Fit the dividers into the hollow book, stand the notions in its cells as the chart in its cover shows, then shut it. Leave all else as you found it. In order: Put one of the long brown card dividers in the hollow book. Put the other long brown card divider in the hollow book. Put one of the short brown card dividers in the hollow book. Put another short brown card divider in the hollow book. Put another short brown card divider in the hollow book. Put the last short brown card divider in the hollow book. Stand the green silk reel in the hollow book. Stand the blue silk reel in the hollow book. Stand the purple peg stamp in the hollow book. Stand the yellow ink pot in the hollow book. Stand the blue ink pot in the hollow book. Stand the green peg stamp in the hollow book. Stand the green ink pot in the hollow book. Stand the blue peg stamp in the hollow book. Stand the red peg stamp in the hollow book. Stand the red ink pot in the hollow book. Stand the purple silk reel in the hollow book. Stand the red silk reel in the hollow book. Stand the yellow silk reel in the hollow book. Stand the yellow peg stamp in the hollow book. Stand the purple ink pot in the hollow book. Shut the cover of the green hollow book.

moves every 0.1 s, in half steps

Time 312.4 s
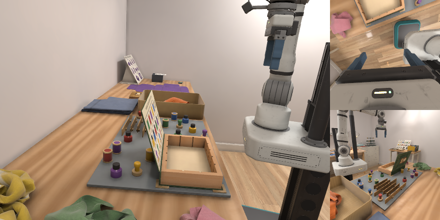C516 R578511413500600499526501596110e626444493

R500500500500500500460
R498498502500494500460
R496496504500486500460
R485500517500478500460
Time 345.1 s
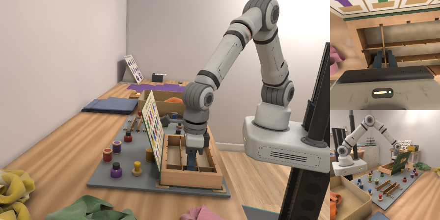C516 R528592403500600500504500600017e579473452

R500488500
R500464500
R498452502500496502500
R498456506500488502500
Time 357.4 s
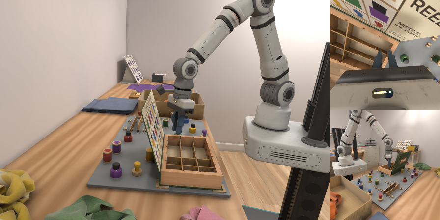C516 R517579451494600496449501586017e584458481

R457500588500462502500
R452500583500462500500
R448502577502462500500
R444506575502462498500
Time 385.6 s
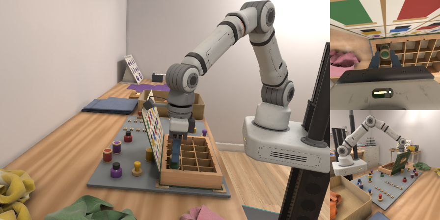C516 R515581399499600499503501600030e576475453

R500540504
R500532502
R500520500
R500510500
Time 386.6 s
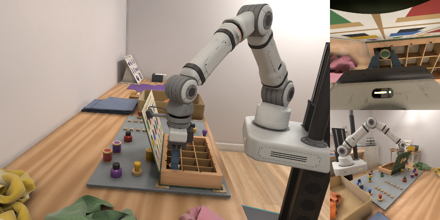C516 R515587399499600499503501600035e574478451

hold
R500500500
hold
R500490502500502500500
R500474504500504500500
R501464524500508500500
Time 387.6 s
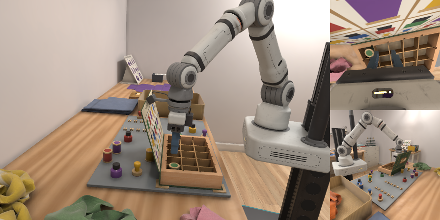C516 R516580416499600499516501599036e578468462

R506496612500516498500
R506496612500516500500
R506496612500516500500
R506496612502516500500
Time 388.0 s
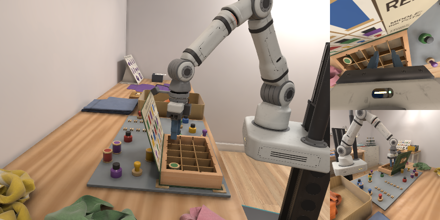C516 R516579440499600498528502596036e581462475

R506496612502518500500
R506496612500518500500
R506498612500516500500
R504500612502516500500
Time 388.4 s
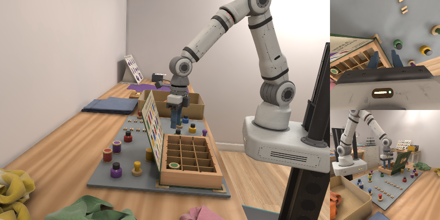C516 R517579464499600498540502592036e583457486

R506498612502516498500
R506498612502516500500
R504500612502516500500
R504500610500516500500
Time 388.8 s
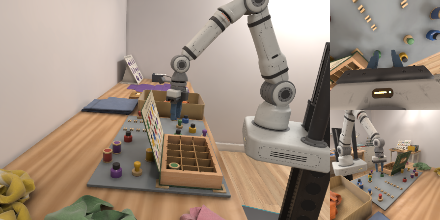C516 R518579489499600499551501586036e585455496

R504500610500516500500
R506500612502518500500
R506502612502518500500
R504504610502518500500
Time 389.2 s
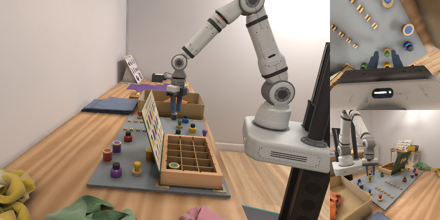C516 R519579513499600499562502579036e586455506

R503506604502518500500
R502508584500516498500
R501512556500514498500
R501512528502512500500
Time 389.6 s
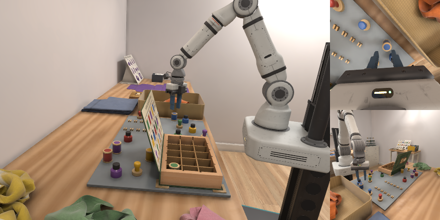C516 R519581531500600498571501571036e584457514

R501506510
hold
hold
hold
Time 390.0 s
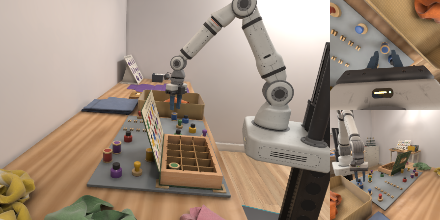C516 R519581532499600499573501569036e583457515

R500506500500500500510
R498516502
R498526502
R500528500
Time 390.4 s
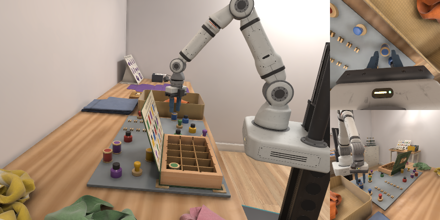C516 R519585533499600499573501569038e581458515

R502522498
R500514500
R500506500
R500502500
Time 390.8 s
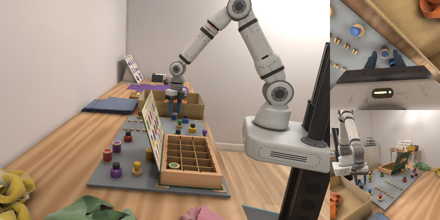C516 R519588532499600499573501569046e579460516

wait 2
R500500500500500500460
R500500500500500500460
R500500500500500500460
R500500500500500500464
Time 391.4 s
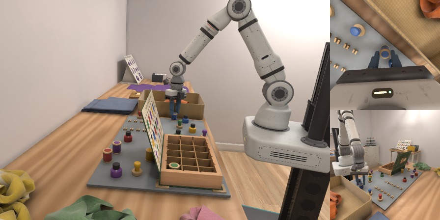C516 R519588532499600499573501569031e579460516

hold
hold
R502486500
R502464500
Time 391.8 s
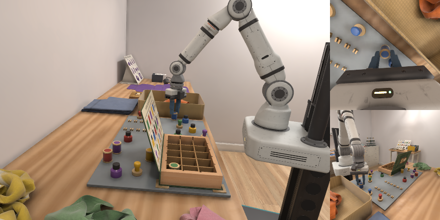C516 R519586532500600499573501569030e579459516

R500448498
R500444494
R499452472
R497466438
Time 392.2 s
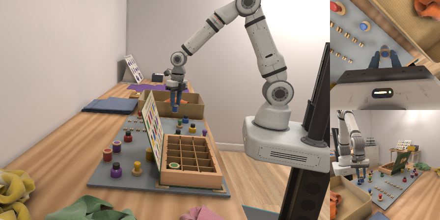C516 R519576528499600499573501569030e586455513

R497480410
R497488396
R496492390
R496494388
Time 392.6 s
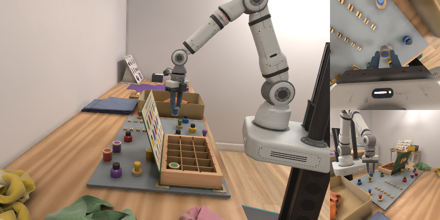C516 R518573506499600500573501569030e589453504

R496494388
R496496388
R496496388
R494498386
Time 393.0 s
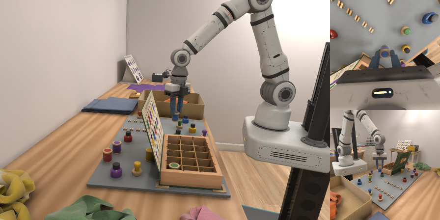C516 R518572481500600500573501569030e589454495

R494498388
R496500388
R496502390
R494506394500500500500
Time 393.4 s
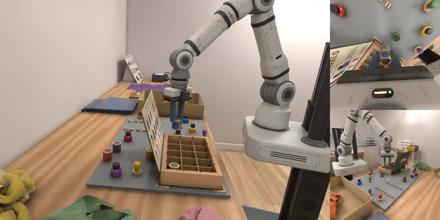C516 R517572457500600500573501569030e586456485

R495512412
R497516442
R498512470
R499506488
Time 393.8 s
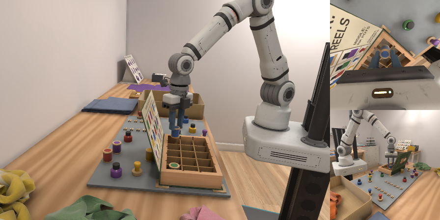C516 R517575446500600500573500569030e583459478

hold
hold
hold
R500510502500500502500
R502522502
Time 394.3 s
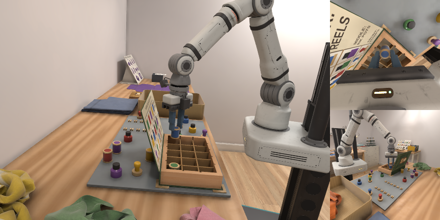C516 R517576446499600499573501569030e583459478

R504536498500498502500
R504544496
R504540496
R502532498
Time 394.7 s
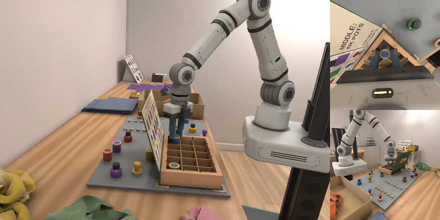C516 R517584445498600500572501569030e579462476

R502520500
R500512500
hold
hold
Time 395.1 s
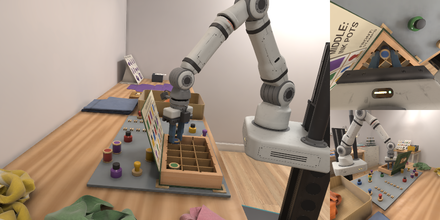C516 R517587445498600500572502569030e578463475

R500500500500500500510
R500500500500500500506
hold
hold
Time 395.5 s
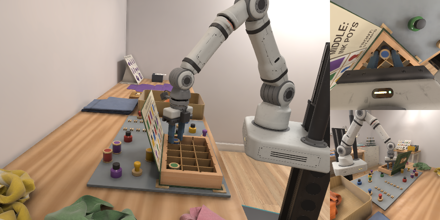C516 R517587445498600500572501569036e578463475

R500496500
R502482502
R506466506
R525466525
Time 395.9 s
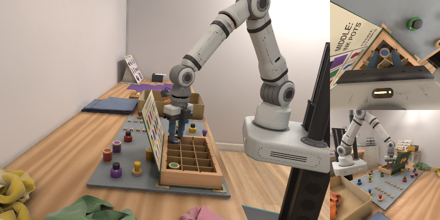C516 R518584446498600500572502569036e580461476

R544476546
R562486565
R572492574
R578496578500502498500
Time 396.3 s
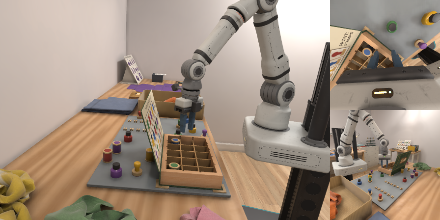C516 R530580458498600499572502569036e590454484

R578496580
R574498576
R568500569
R551508549
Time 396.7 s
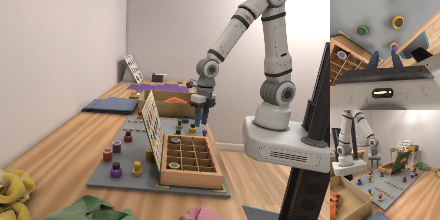C516 R545580475499600499573502568036e602449492

R532514530
R513510515
hold
R500500500
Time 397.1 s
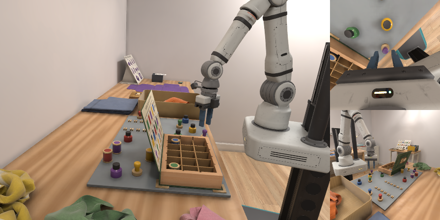C516 R550582479499600499573501568036e603448494

hold
hold
hold
R504508498500498498497
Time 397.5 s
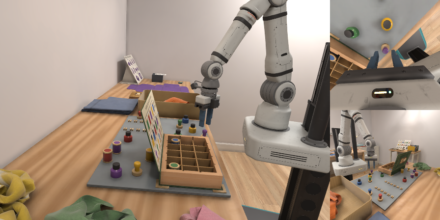C516 R550582479499600500573501569036e603448494

R506516496
R504524498500500500500
R502528500
R502524500
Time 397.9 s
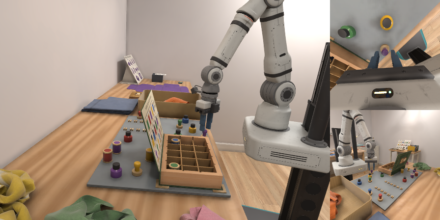C516 R550587479500600500572501569033e599450492

R500516498
hold
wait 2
R500500502500500500467
hold
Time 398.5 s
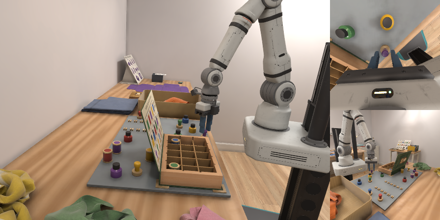C516 R550589478499600500573501569032e597450492

hold
hold
hold
hold
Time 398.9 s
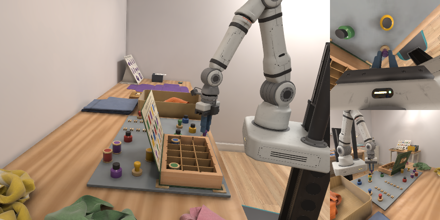C516 R550589479499600500573501569018e597450492

R500488500
R500466500
R500450498
R500444496
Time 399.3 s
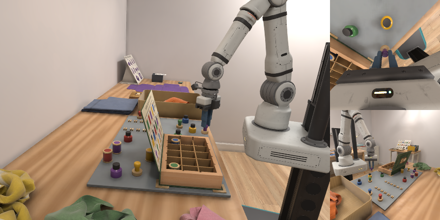C516 R550581478499600499572501569018e603448493

R497452476
R491462444
R488474417
R485482403
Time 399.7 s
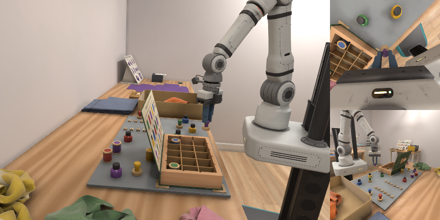C516 R549574465499600500572500569018e608447492

R485488397
R484494393
R482498391
R482500391
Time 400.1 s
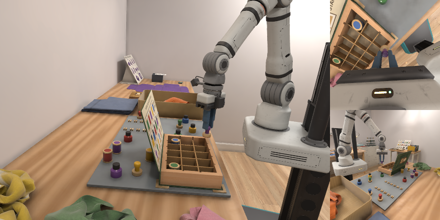C516 R545572442500600500572500569018e603450482

R484500393
R484502393
R484502393
R482502391500502500500
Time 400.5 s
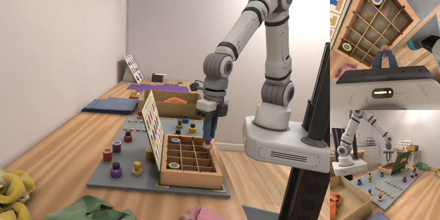C516 R542572419500600500573500569018e597455470

R484504395
R485508401
R488510421498500502500
R491516446
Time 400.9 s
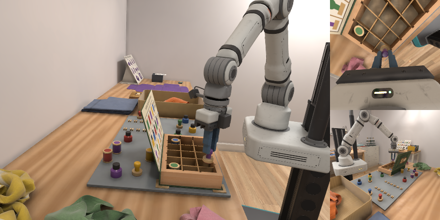C516 R540574400499600500573500568018e592462458

R497514472
R497508490
hold
R500498500
hold
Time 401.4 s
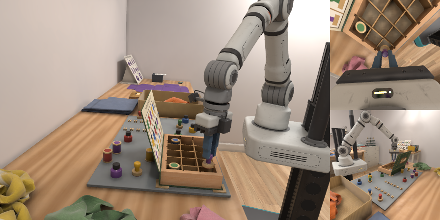C516 R539576397499600499573501568018e591465455

R500504500
R498514502500498498500
R498528502
R496540502
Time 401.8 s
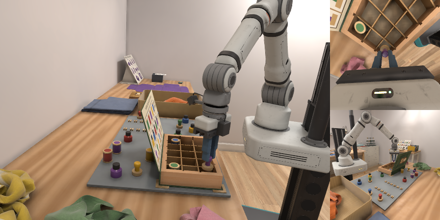C516 R539579397500600499572500569018e589466454

R498542502
R500536502
R500526500
R500516500
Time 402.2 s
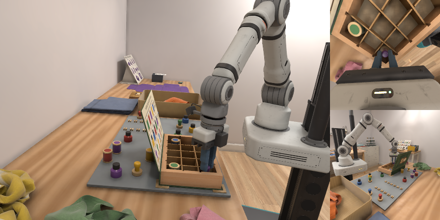C516 R539587398500600500572500569018e587469452

R500506500
hold
R500500500
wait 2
R500500500500500500510
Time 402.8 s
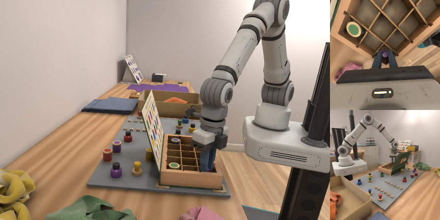C516 R539588397500600499572500569018e586469451

R500500500500500500506
hold
hold
R502488502
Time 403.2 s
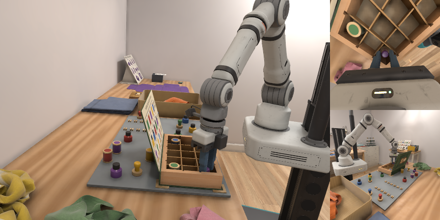C516 R539588397500600499572500569024e586469451

R500470502
R501462522500504500500
R501468554500506500500
R500478584500508500500
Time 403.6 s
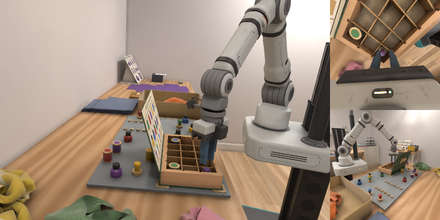C516 R539581403500600499574500567024e589465456

R501488602500508500500
R502494610500508500500
R502494612500508500500
R502496614500508500500
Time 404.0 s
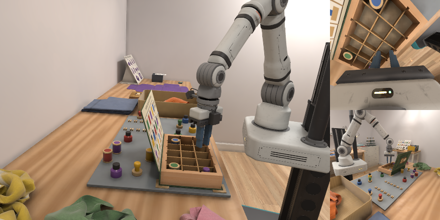C516 R539579426500600499578501563024e592457469

R502496614502508500500
R500496612502508500500
R500498612502508500500
R502500612500506500500
